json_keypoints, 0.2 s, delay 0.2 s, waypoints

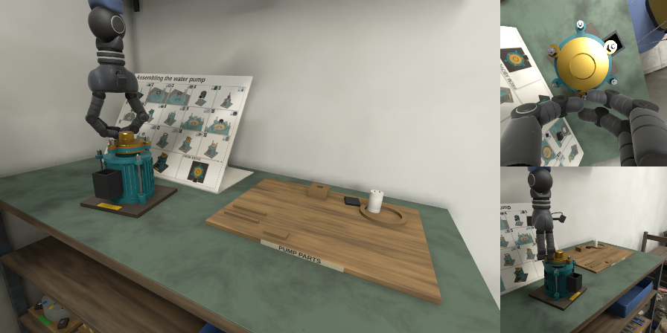R 710 -17 162, 0 0 -100, -76 65 0, 0, tips 0 -11 159, 15 14 161, -15 2 156. Base. Camera 141 -498 303, 93 20 -30, 22 -97 4
{"arm": {"points": [709.3, -17.6, 282.2, 717.3, -23.7, 162.2, 702.2, -10.6, 162.2], "thumb": [0.0, -10.8, 158.6], "index": [15.2, 14.2, 161.3], "middle": [-15.2, 2.1, 156.4]}, "base": [0.0, 0.0, 0.000]}

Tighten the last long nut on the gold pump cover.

{"arm": {"points": [705.9, -17.3, 283.1, 718.9, -22.6, 163.2, 694.1, -11.5, 163.1], "thumb": [0.0, -15.7, 158.7], "index": [15.2, 18.9, 161.3], "middle": [-15.2, 7.3, 156.4]}, "base": [-0.2, 0.0, 0.000]}
